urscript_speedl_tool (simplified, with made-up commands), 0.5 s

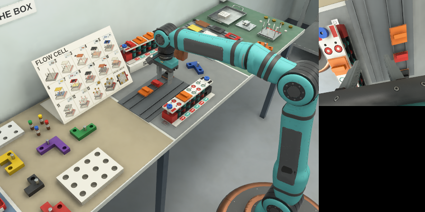R 52 895 1150, 1 100 0, -75 0 66, 52. Camera 1030, 2 68 73, 100 -3 0

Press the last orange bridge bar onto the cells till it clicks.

speedl(in_tool([0.029, 0.150, 0.073, -0.01, 0.00, -0.02]), a=5)
rq_move(134)
